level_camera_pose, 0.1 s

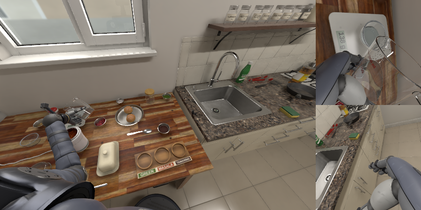R 576 364 66, -27 58 77, 96 18 20, 96, tips 15 -12 123, 21 106 124, 4 106 125, -13 107 122, -28 104 102. L -545 559 508, 35 32 88, 69 -73 0, 96, tips 13 13 122, 21 -109 123, 4 -105 126, -13 -102 122, -28 -101 104. Base. Head 16 44. Camera 677, 0 69 72, 100 0 0
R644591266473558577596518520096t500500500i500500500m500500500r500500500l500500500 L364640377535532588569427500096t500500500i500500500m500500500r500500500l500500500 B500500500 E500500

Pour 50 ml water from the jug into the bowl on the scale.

L364639377535532588568427499090t505454503i499530506m500513501
